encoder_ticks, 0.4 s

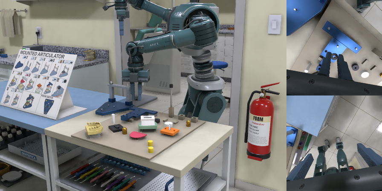R joints 116 37 -91 106 -66 97 -109, 398 -124 1192, 0 0 -100, 0 -100 0, 110. L joints 87 82 -102 121 82 -77 -67, 349 364 954, 0 0 -100, -96 29 0, 17. Torso joints 464. Base. Camera 416 1707 1332, -7 -96 -26, -100 8 -2
3367,2465,1008,3259,1298,3157,809,110,3038,2983,884,3421,2976,1171,1283,17,464,0,0,2048

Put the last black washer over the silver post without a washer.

3367,2466,1009,3259,1298,3158,809,110,3122,2828,876,3460,3026,1117,1517,14,463,0,0,2048
